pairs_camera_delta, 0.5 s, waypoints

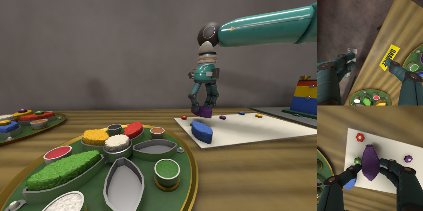R 162 5 394, 0 97 23, 89 -10 45, 40, tips 0 -29 145, 12 28 146, -12 28 147. L -482 19 -6, -1 97 23, -43 -21 88, 70, tips 0 44 145, 12 -43 146, -12 -43 147. Base. Camera 170, 0 -97 -23

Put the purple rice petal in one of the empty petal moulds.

R: position x=-123 y=+14 z=-150 rotation rx=+0.3 ry=+0.7 rz=+0.1 grip=-15 thumb thumb_x=+0 thumb_y=+5 thumb_z=-1 index index_x=+0 index_y=-3 index_z=-1 middle middle_x=+0 middle_y=-5 middle_z=-1 | L: position x=+0 y=+0 z=+0 grip=+1 thumb thumb_x=+0 thumb_y=+0 thumb_z=+0 middle middle_x=+0 middle_y=-1 middle_z=+0
